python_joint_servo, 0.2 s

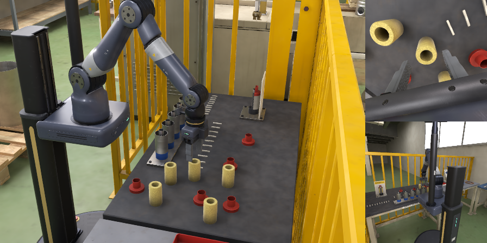R joints 15 47 87 0 47 0, 512 -118 108, -1 0 -100, 26 97 0, 60. Torso joints 576. Base. Camera 813 -1412 908, -23 86 -45, 97 26 0
arm.servo_j([0.258, 0.812, 1.515, 0.004, 0.820, 0.002])
arm.gripper.move(0.060)
torso.move(0.576)
base.move(0.000, 0.000, 0.000)

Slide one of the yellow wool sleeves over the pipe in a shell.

arm.servo_j([0.256, 0.835, 1.524, 0.000, 0.777, 0.008])
